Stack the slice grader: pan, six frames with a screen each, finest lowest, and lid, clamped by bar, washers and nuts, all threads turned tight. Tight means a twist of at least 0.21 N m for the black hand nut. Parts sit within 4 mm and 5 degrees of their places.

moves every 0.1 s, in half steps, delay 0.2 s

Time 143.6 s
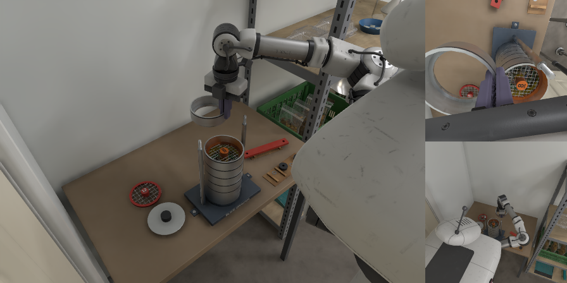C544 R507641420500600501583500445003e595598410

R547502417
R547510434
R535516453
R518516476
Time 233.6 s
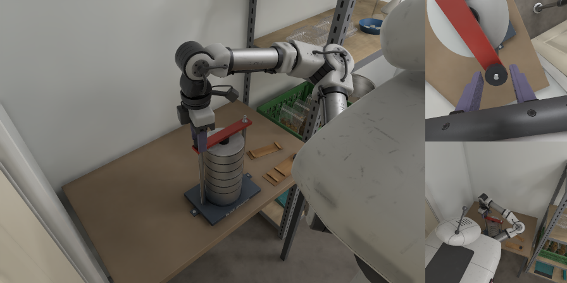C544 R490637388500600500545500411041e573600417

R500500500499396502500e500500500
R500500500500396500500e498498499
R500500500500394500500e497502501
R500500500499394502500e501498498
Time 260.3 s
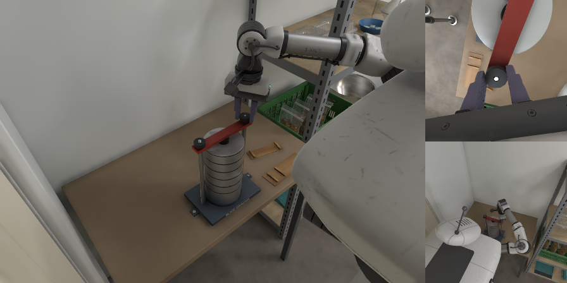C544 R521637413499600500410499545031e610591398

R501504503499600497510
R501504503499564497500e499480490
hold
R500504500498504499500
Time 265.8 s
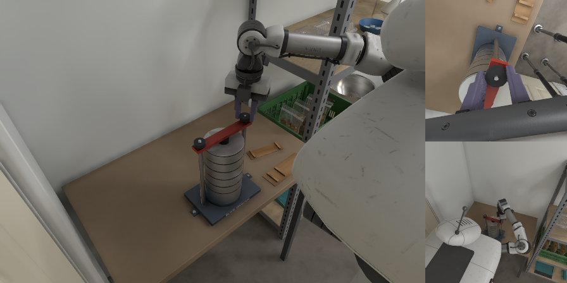C544 R522637414500600500589500455031e610591398

R498500499498606499500e497500501
R497500501498604499500e496494498
R497500501498604499500e496500503
R497500501498606499500e496508507
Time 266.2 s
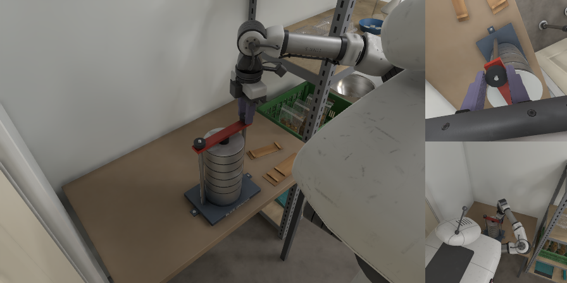C544 R522637414500600500531501405031e610591398

R497500501498606499500e496502503
R497500501500606500500e498504504
R497500501500606500500e500498500
R496500503500606500500e498498499
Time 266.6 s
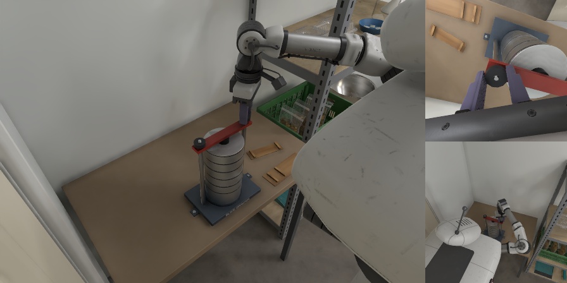C544 R522637413500600500455500411031e609591398

R496500503500606500500e497500501
R498500504501606498500e498502504
R498500504501606498500e498502504
R498500504499606497500e498504504
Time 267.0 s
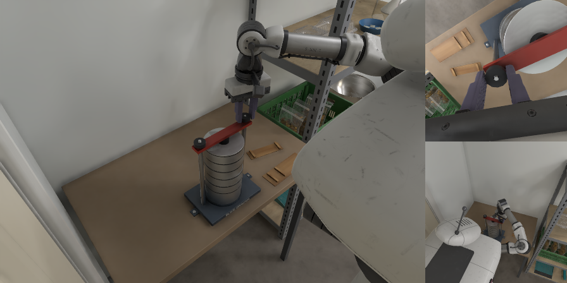C544 R522637413500600500405500469031e609591398

R498500504499606497500e496492498
R499500502499606497500e497498501
R499500502499606497500e498488495
R501500503499606497500e497490496
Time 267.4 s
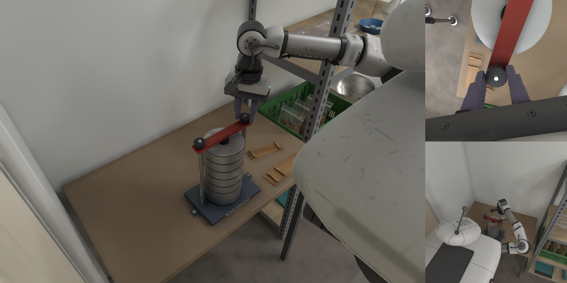C544 R521637413499600500411500545031e609591398

R501500503499598497510e497484494
R501500503499562497500
hold
R500500500
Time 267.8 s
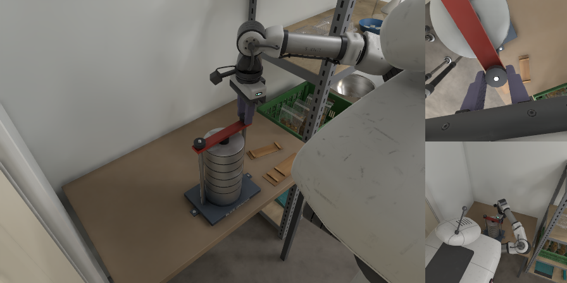C544 R521637413499600500467499594031e610589397

R500500500500492500500
R500500500500456500500
R500500500500418500500
R500500500500398500500e495558534
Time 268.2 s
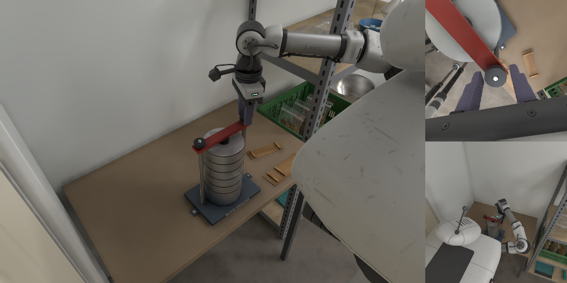C544 R521637414500600500475500597041e609588396

R500500500500394500500
R500502500499394502500e497528514
R500500500499396502500e498508504
R500500500502396501500e500500500
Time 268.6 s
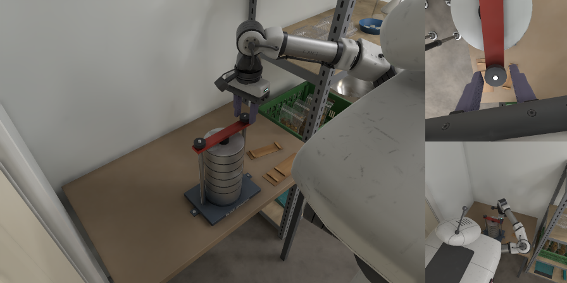C544 R521637414500600500419500559041e608599403

R500500500502394501500e501496498
R500500500500394500500e500498500
R500500500499394502500e501498498
R500500500499394502500e500502500
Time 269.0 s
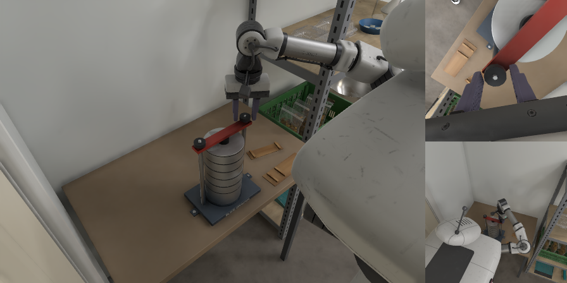C544 R521637414500600500401500485041e608600403

R500500500500394500500e500498500
R500500500502394501500e501496498
R500500500501396503500e502506501
R500500500499396502500e501500498
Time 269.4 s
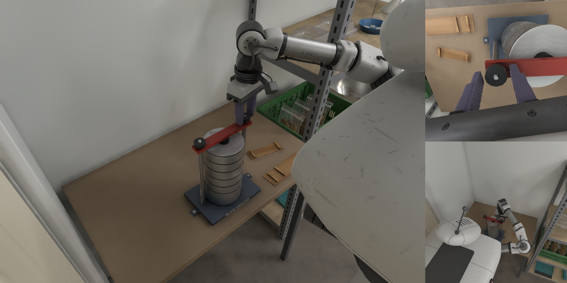C544 R521637414501600500441500419041e608600403

R500500500500394500500e500498500
R500500500500394500500e500498500
R500500500499394502500e501498498
R500500500499394502500e499504502
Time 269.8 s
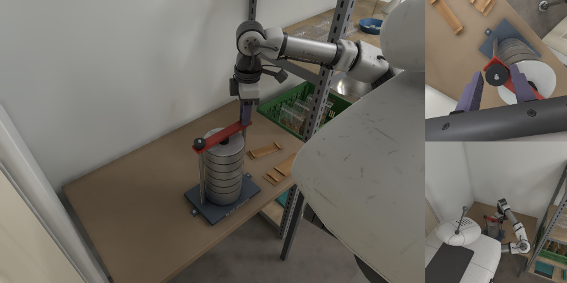C544 R521637414500600500515500401041e608599403

R500500500500394500500e498504504
R500500500500394500500e497508505
R500500500499396502500e501498498
R500500500499396502500e501498498
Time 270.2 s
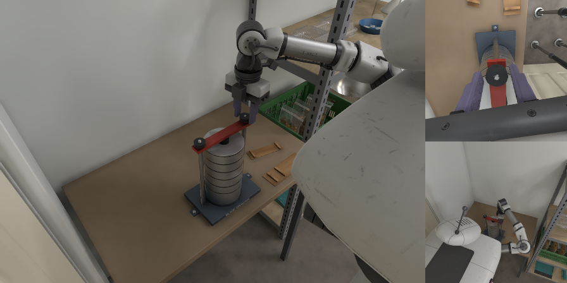C544 R521637414500600500581500441041e608600403

R500500500502394501500e501498498
R500500500502394501500e501498498
R500500500499394502500e499502502
R500500500499394502500e501498498
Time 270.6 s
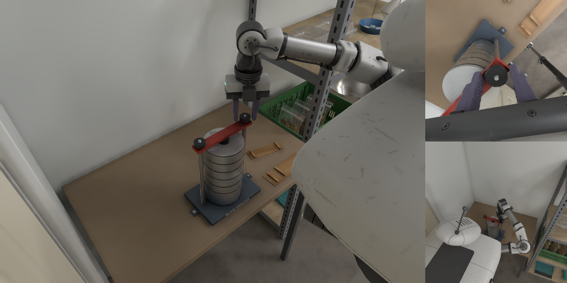C544 R521637414500600500599500515041e608600403

R500500500500402500500e498506504
R500500500500438500500
hold
hold
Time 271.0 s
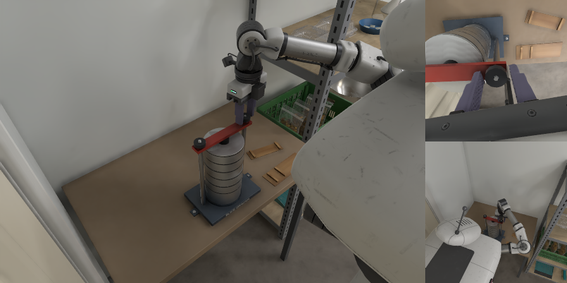C544 R522637414500600500561500580041e608601403

R501500498500500500460
hold
R500500500
hold
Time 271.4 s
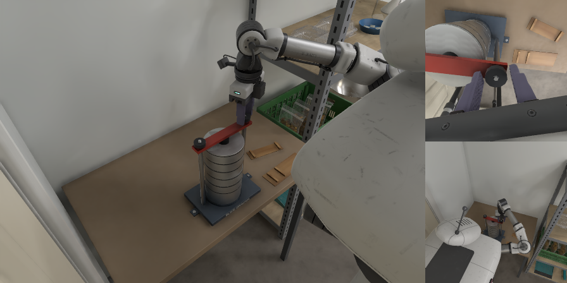C544 R521637414500600500552500585041e608602404

hold
hold
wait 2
R500500500501544498500
R500500500501588498500e507450474
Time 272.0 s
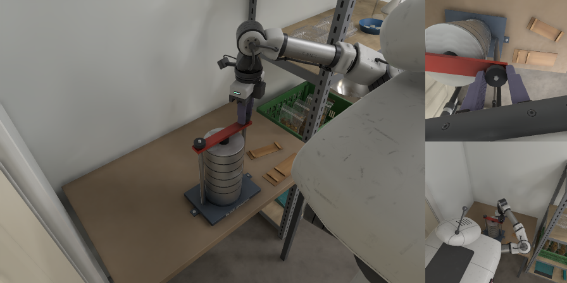C544 R521637414500600500552500585031e608602404

R500500500501604498500
R500500500501606498500
R500500500499606497500e500474487
R500500500499606497500e497504505
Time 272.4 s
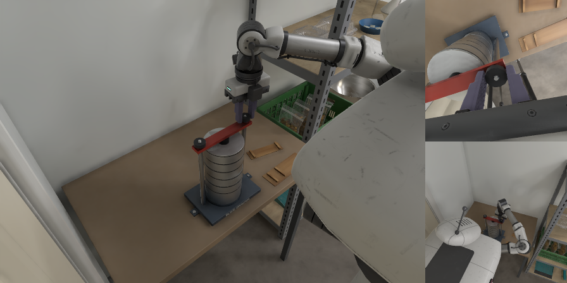C544 R522637414500600500591500540031e609594400

R500500500499604497500e495502504
R498500499499604497500e497498501
R498500499499606497500e496500503
R498500499499606497500e498494499
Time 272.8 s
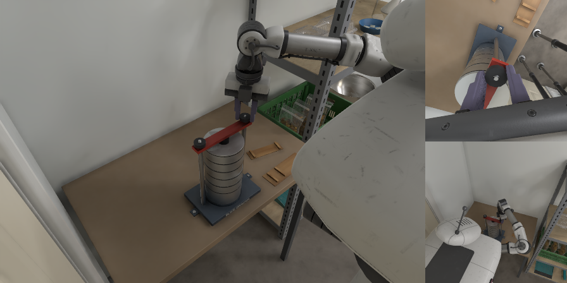C544 R522637414499600500593501464031e610592398

R498500499499606497500e497496501
R498500499499606497500e496506507
R497500501498606499500e496502503
R497500501498606499500e498504504
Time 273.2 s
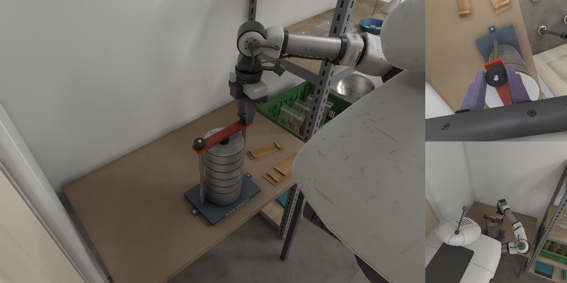C544 R522637414500600501540501408031e610591398

R497500501498606499500e497498501
R497500501498604499500e499498502
R497500501500604500500e499502502
R497500501500606500500e499496497
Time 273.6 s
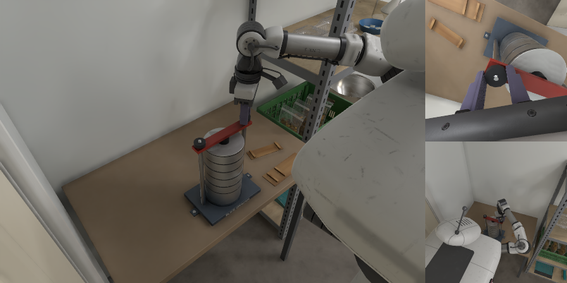C544 R522637414500600500464500407031e609591398

R497500501500606500500e497500501
R497500501500606500500e499508506
R499500502498606499500e499502502
R499500502498606499500e496502503
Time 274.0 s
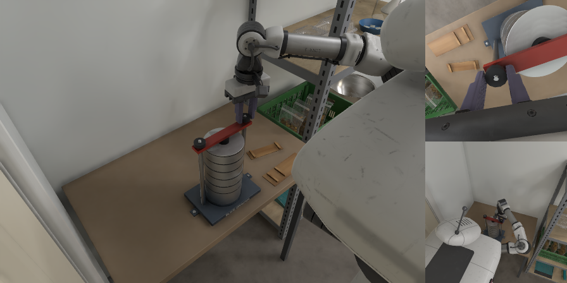C544 R522637413500600500409500460031e609591398

R499500502501606498500e498498499
R499500502501606498500e498496499
R499500502499606497500e496498503
R499500502499606497500e496492498
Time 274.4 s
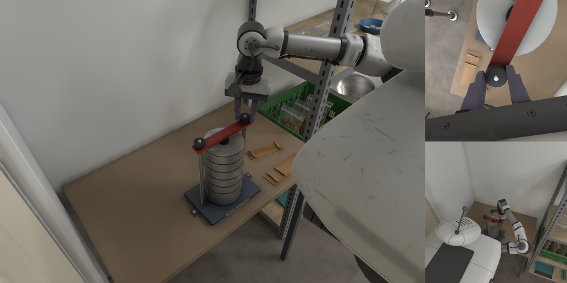C544 R522637413499600500407499536031e610592398

R499500502499606497500e497490496
R499500502499598497510e497490496
R499500502498562499500
hold
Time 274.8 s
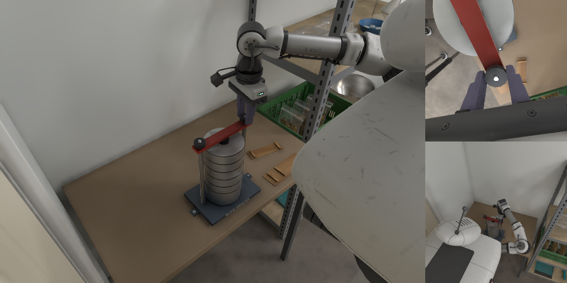C544 R521637414500600501459499591031e610590397

hold
R501500498498492499500
R501500498500456500500
R500500500500418500500
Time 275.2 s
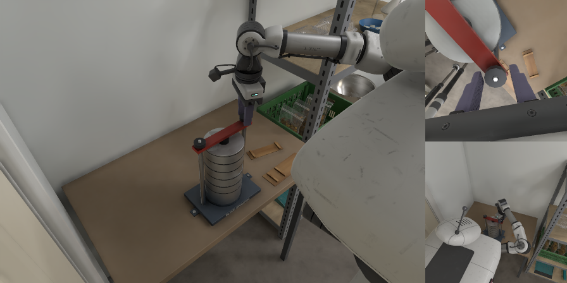C544 R521637414500600500477500597041e609589397

R499500502500398500500
R499500502502394501500
R500502500502394501500e497526514
R501500498500394500500e499502502
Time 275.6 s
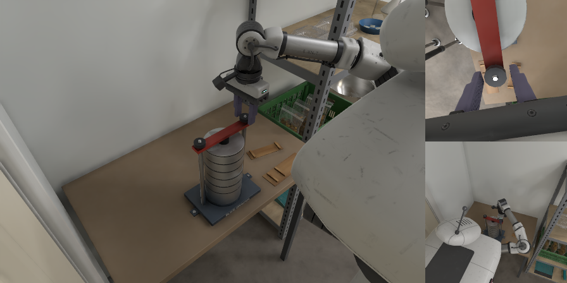C544 R521637414500600500425500567041e609596401

R501500498500394500500e500500500
R500500500499396502500e501498498
R499500502499396502500e500508504
R502500501502394501500e499504502
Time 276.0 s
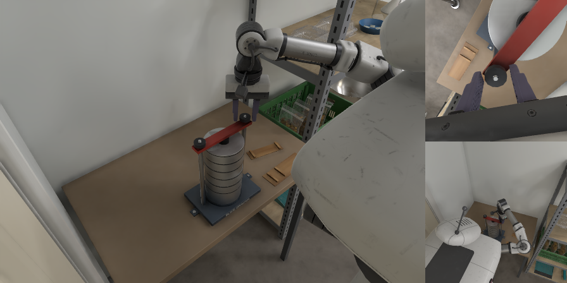C544 R521637413500600500400500494041e608600403

R500500500502394501500e499504502
R500500500499394502500e501498498
R500500500499394502500e501498498
R500500500500394500500e502502501
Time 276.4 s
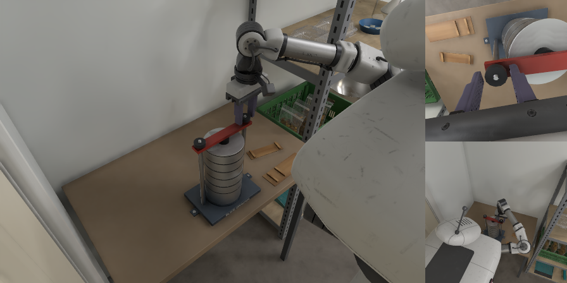C544 R521637414500600500433500425041e608600403

R500500500500394500500e501496498
R500500500499396502500e501498498
R500500500499396502500e500500500
R500500500501394503500e501498498
